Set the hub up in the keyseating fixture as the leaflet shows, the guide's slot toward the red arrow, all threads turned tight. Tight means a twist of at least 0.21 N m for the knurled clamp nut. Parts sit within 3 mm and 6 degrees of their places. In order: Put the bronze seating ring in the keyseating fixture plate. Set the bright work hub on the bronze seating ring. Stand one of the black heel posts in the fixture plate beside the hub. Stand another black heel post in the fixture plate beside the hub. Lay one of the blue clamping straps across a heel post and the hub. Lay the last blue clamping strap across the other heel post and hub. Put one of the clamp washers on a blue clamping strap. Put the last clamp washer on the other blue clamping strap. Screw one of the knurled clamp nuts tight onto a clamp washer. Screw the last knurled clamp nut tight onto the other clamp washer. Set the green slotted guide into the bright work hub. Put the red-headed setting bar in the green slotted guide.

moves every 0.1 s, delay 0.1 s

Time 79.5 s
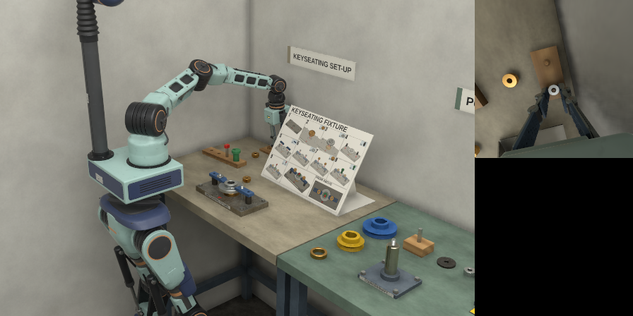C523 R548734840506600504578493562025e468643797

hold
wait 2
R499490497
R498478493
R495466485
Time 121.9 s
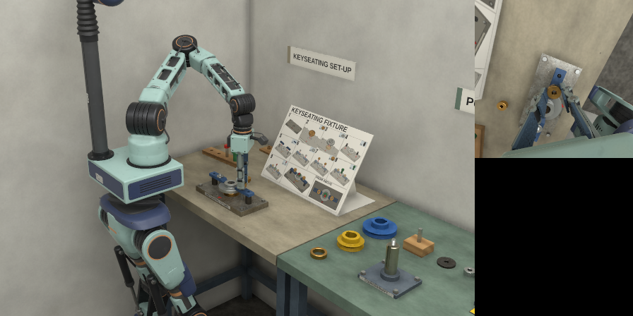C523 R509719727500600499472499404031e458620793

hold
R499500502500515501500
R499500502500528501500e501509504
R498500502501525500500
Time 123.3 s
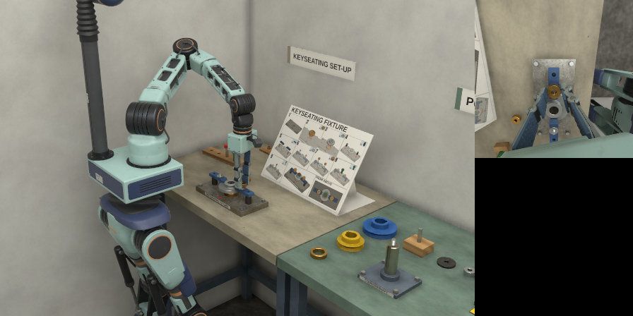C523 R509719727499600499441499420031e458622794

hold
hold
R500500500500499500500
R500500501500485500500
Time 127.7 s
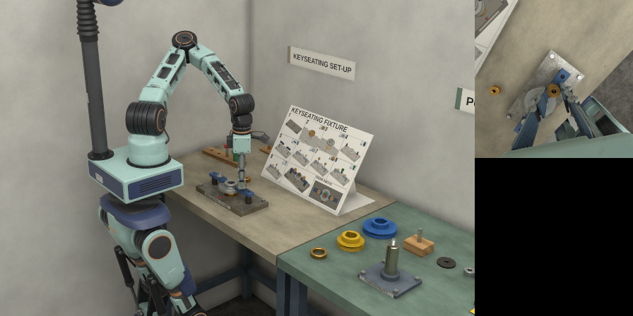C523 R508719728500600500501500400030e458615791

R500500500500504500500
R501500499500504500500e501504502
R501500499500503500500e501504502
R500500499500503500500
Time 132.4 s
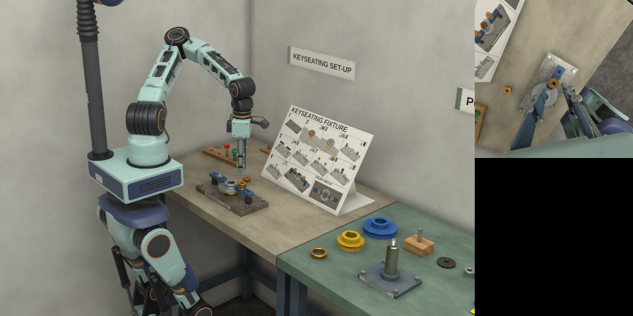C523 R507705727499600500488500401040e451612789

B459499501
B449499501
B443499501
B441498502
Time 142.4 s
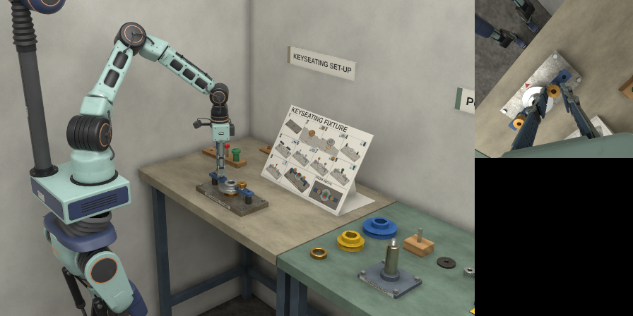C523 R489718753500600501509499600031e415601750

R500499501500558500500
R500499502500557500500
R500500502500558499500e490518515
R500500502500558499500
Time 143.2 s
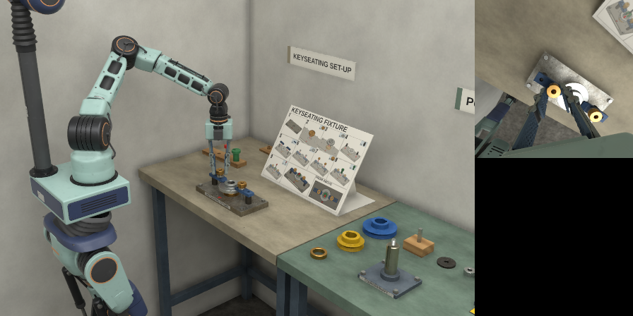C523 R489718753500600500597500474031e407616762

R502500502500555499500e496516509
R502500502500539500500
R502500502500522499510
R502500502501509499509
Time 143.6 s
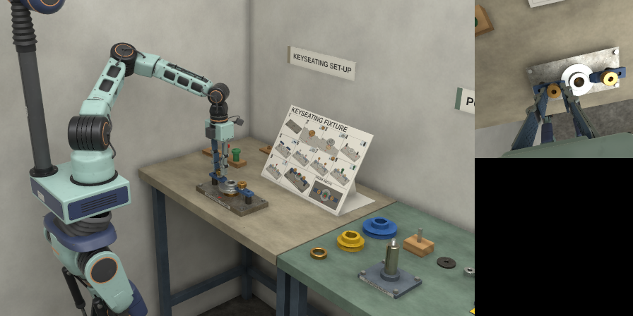C523 R489718753500600499559499419032e406621765

hold
R499501499500500500500
R499500499500496500500
R500500499500476500500e501496498
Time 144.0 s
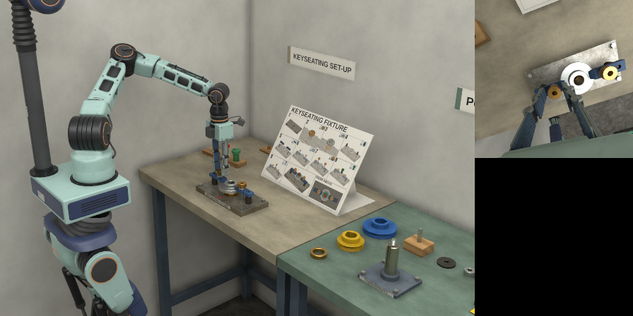C523 R489718754501600500556499417040e406620765

R500500499500455500500
R500501500500445500500
R500500500500442500500e506484490
R500499500499442500500
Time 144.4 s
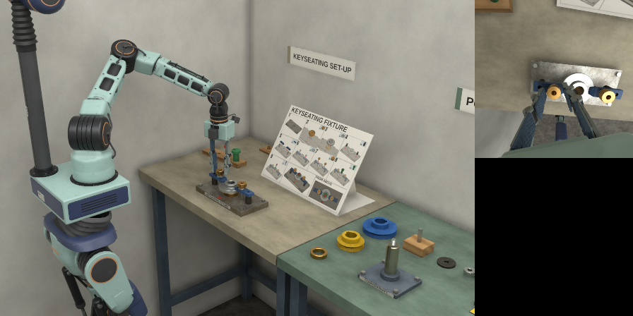C523 R489718753501600501595499469040e408615762

R500500500499443500500
R500500500500442500500e508484488
R500500499500443500500
R500500500500443500500
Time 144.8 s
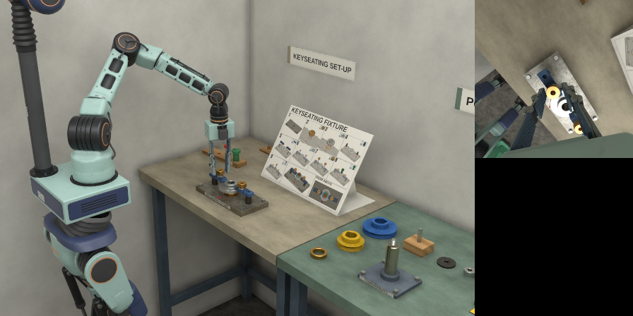C523 R489718753501600500590499543040e410609758

R500499500500443500500e509485487
R500499500499443500500
R500500500499443500500
R500500501500442500500
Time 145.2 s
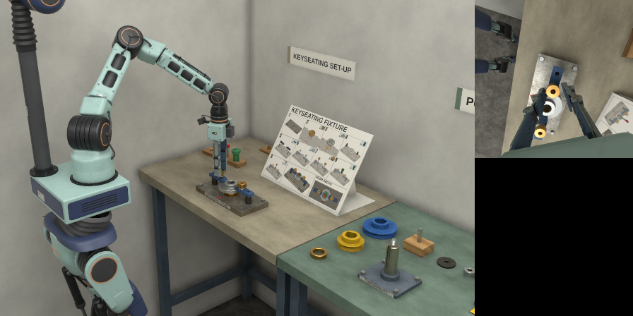C523 R489718753501600500526500597040e414602752

R500500500500443500500e510487484
R500500500500443500500
R500500500500443500500
R500500499500443500500e510491485
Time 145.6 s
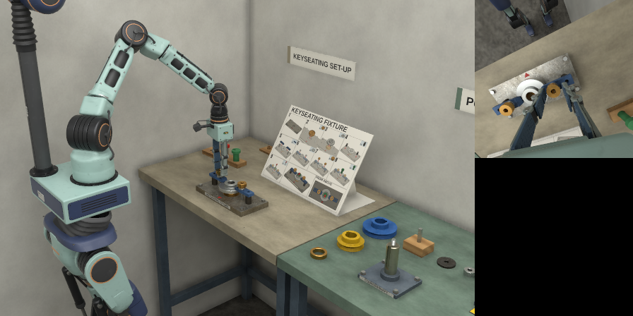C523 R489718753501600500434500575040e420595742

R500500500499443500500
R500500501499443500500
R500499500500446500500
R500499499500466500500
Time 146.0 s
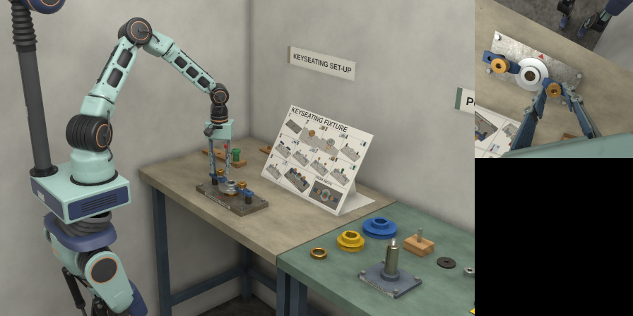C523 R489718753501600500400501499040e424591735

R499500500500488500500
hold
hold
R500500499
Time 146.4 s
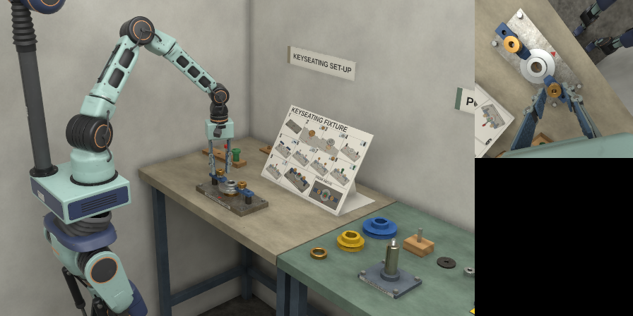C523 R489718753501600500402501479040e425591734

R499500499500501500487
hold
hold
hold
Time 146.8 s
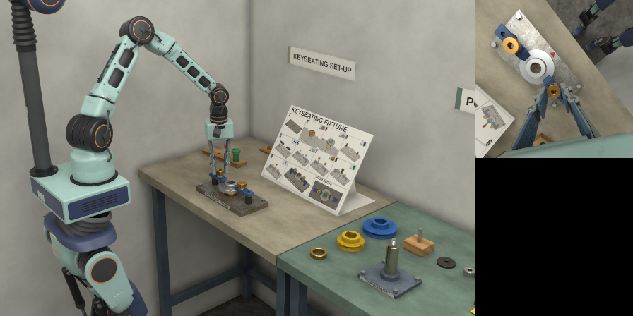C523 R489718753501600500402501480031e425590734

R501500500500504500500
R500500500500523500500e494505509
R500500500500544500500
R500500500500554500500
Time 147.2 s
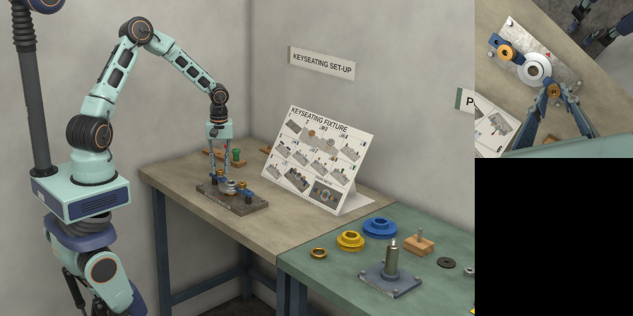C523 R489718753501600500400501503031e424591736

R500500500500556500500e489510519
R500500500499556500500
R500500500499556500500
R500500500500556500500e490513517
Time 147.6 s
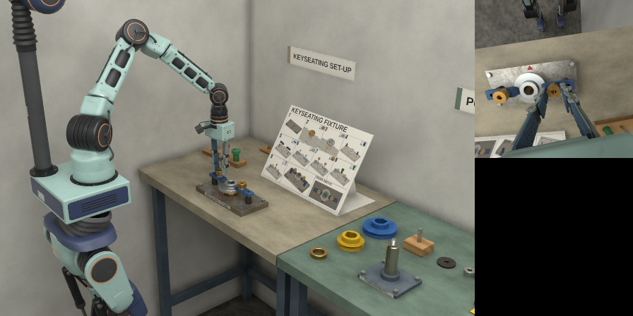C523 R489718753500600499436501577031e419595743

R500500500500555500500
R499500500499556500500
R499500500499556500500e490516517
R499500501500556500500
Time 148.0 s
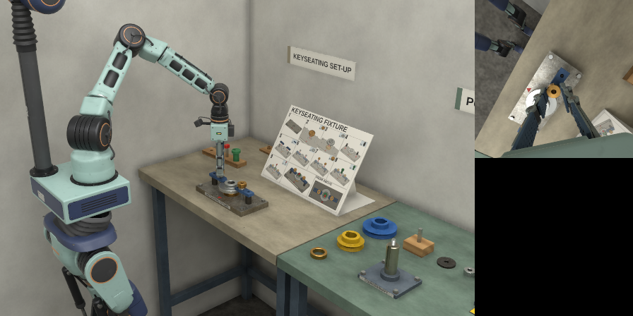C523 R489718753500600500516500599031e415601750

R499500501500555500500
R499500501500556500500e491517515
R500500501499557500500
R500500501499556500500
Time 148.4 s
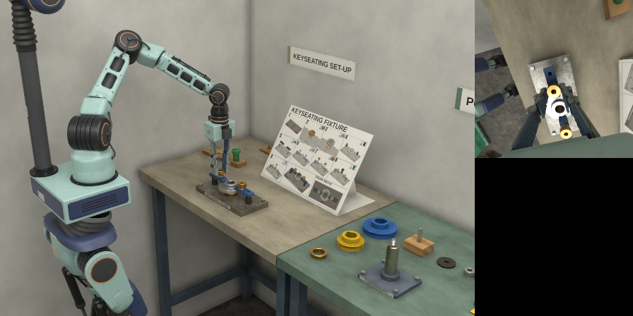C523 R489718753499600500590501544031e410610758

R500500501500555500500e492517512
R500500502500556500500
R500500502500556500500
R500500502500555500500e495515509
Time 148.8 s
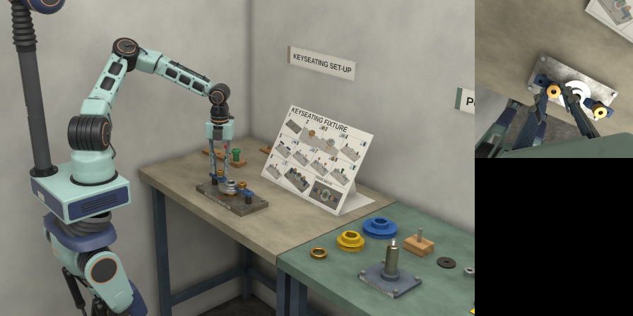C523 R489718753499600500596501472031e408615762

R500500502500553500500
R501500502500538500500
R501500501500522499510
R501500501500509499509
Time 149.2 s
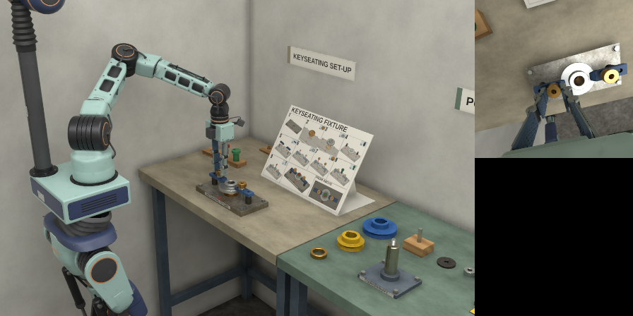C523 R489718753499600500559501419031e407621765

hold
hold
R500500500500496500500
R500500500500476500500e502496498
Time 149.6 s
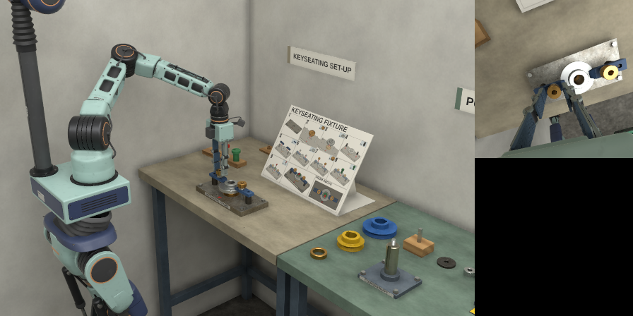C523 R489718753500600500557500418040e406621765

R500500500500455500500
R500500499500445500500e505486492
R500500499500443500500
R500500500500442500500e506485490
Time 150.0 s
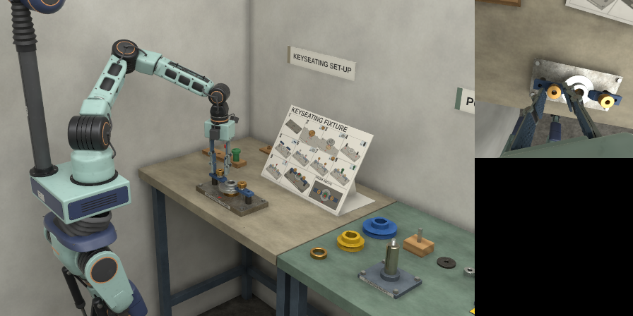C523 R489718753500600500595500468040e407617763

R500500500500443500500
R500500500500443500500e506484489
R500500500500443500500
R500500500501442500500e507484487
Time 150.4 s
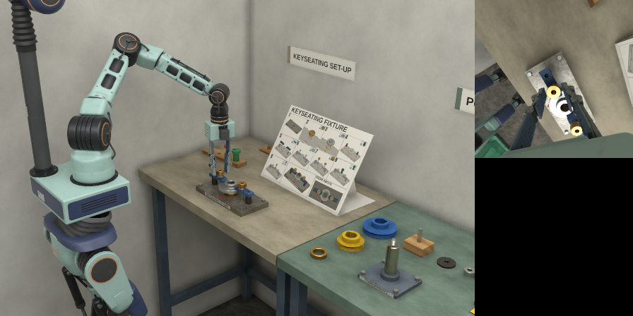C523 R489718753500600500580500561040e411608757

R500500500501442500500
R500500500500443500500
R500499500500443500500
R500499500500443500500e509486485
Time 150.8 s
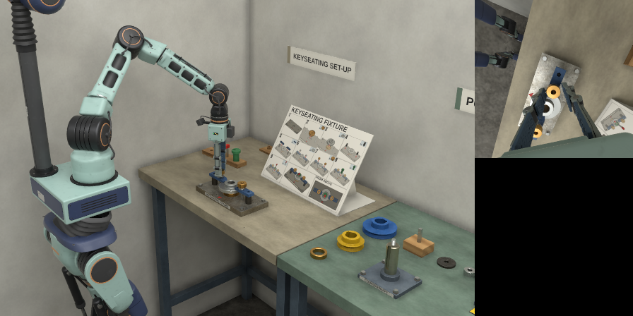C523 R489718753500600500505500600040e415601750

R500500500500443500500
R500500500500443500500
R500500500500444500500e510489484
R499500500500443500500
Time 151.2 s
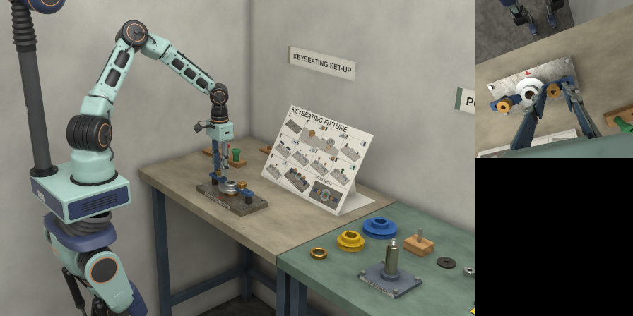C523 R489718753500600500428500569040e419595743

R499500500500443500500e510491485
R500500500500443500500
R500500500500447501500
R500499500500467500500
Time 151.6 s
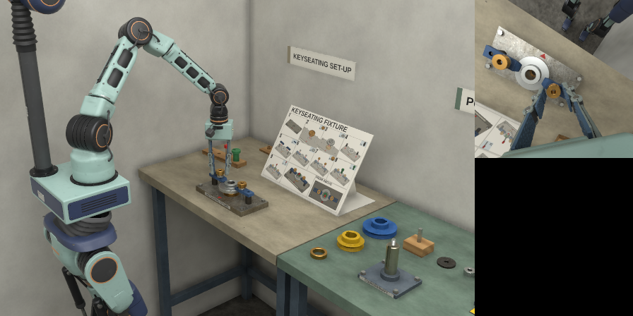C523 R489719753500600500400500501040e423592738

R500500500500489500500
hold
hold
R500500499501500500487
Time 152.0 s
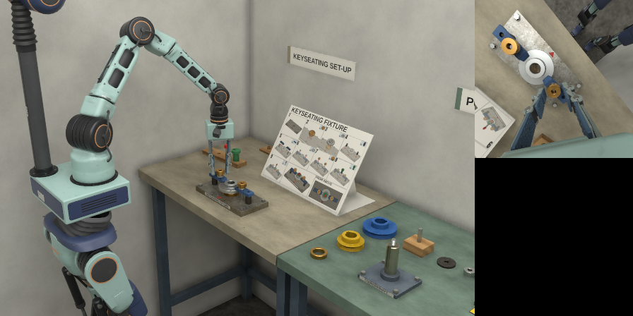C523 R489718753500600500402500482040e425591735

hold
hold
hold
R500500500500504500500
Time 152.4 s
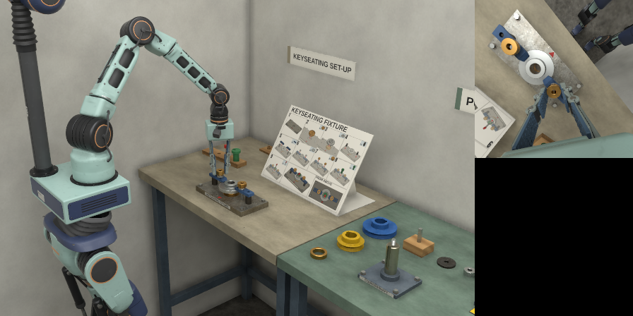C523 R489718753500600501402500482031e425591734

R500500500500524500500e494505510
R500500500499545500500
R500500500499555501500
R500500500500556501500e490510517
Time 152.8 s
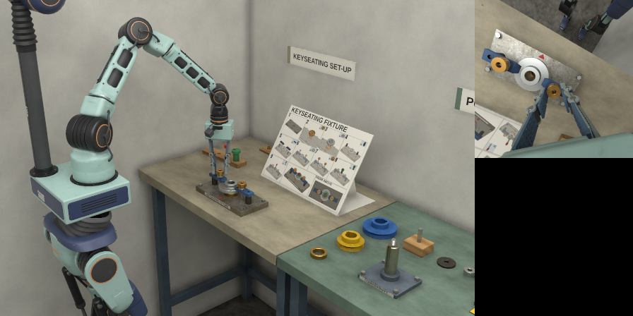C523 R489718753500600500407500537031e422594740

R500500500500556500500
R500500500499556500500
R500500501499556500500e489513517
R500500501500556500500
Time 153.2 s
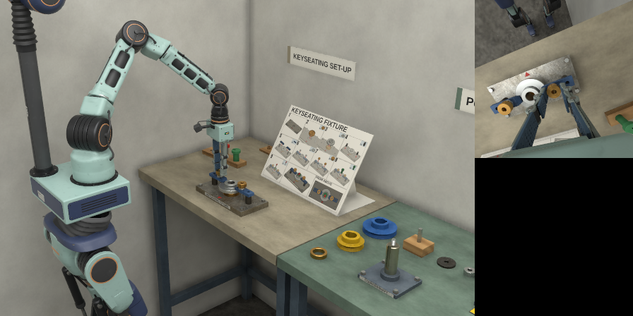C523 R489719753499600500466499594031e417598747

R500500501500556500500e489514517
R500500501500555500500
R500500501499555500500
R500500501499557500500e490517516
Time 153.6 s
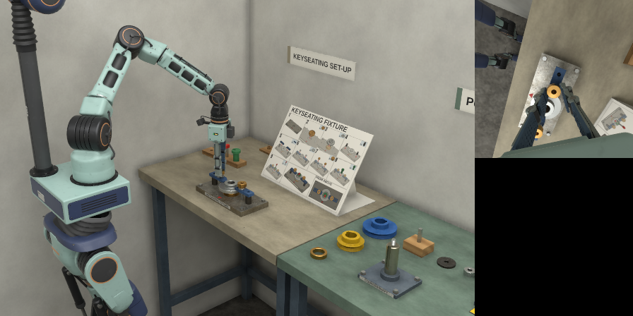C523 R489719753500600501538499593031e414603752

R500500501500557500500
R500500501500556500500e491517514
R500500501500555500500
R500500501500555500500
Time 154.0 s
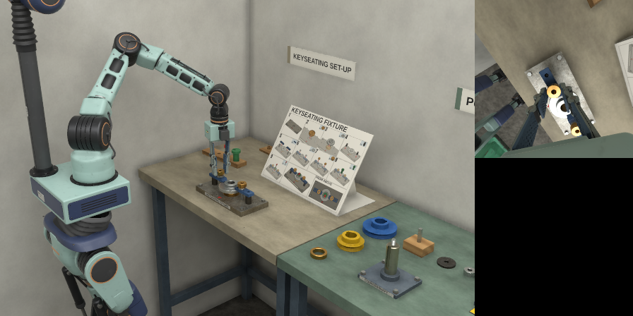C523 R489719753500600501594500533031e410610758

R500500501500556500500e493517511
R500500501500556500500
R501500502500557500500e494518510
R501500501500554500500
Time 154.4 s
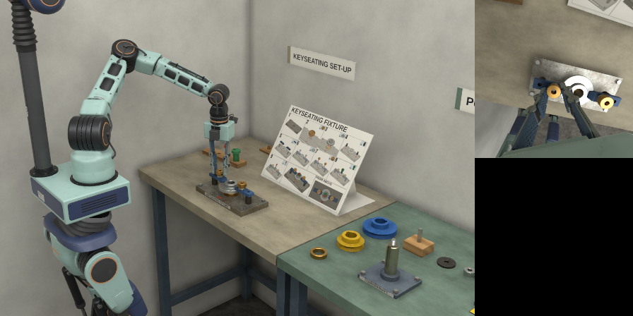C523 R489719753500600501581500442031e407619764

R501500501500538500500
R501500501500522500510
R501500501500509500509
hold
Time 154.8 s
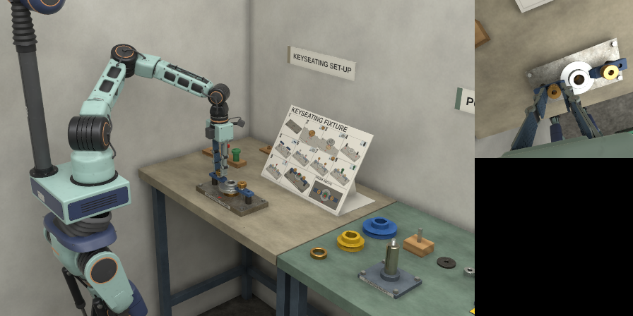C523 R489719753500600501553500415040e406622765

R500500499500500500500
R500500500500496500500
R499500500500476500500e500497499
R499500500500455500500
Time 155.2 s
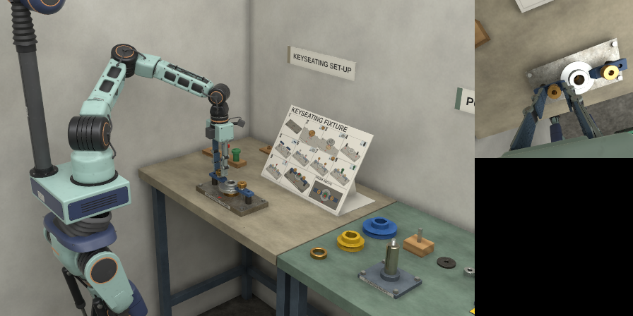C523 R489719753500600500565500424040e406621765

R500500500500445499500
R501500499500443499500e504484491
R500500499500443500500
R500500500500443500500
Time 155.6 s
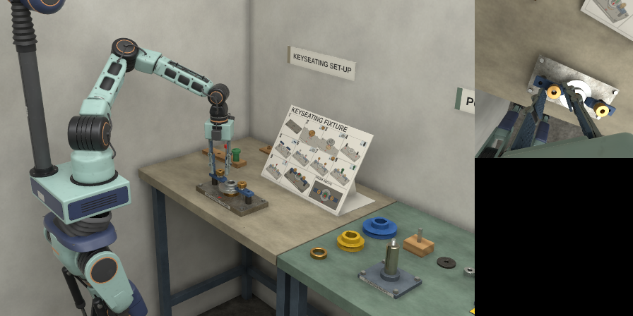C523 R489719753500600500599500487040e407616762

R500500500500443500500e507484489
R500500500500443500500
R500500500500443500500e508485488
R500499500500443500500
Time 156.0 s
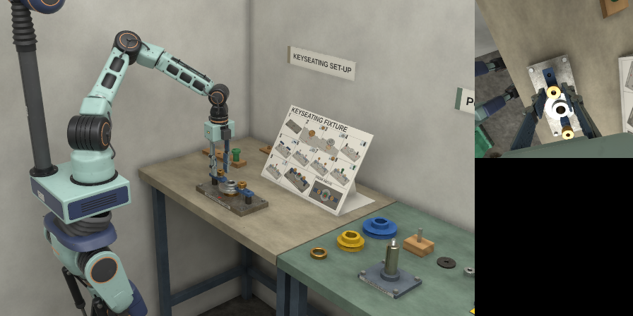C523 R489719753500600501566500575040e412607756

R500500500500443500500
R500500500500443500500e508486485
R500500500500443500500
R500500500500443500500e509487485
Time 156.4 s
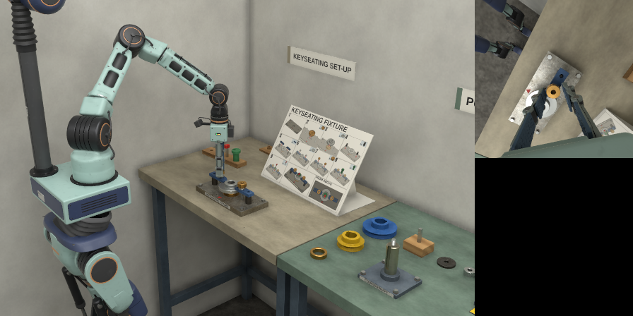C523 R489719753500600500497500600040e415602751

R500499500501443500500
R500500500500444500500
R500500500500443500500e509490485
R500500500500443500500
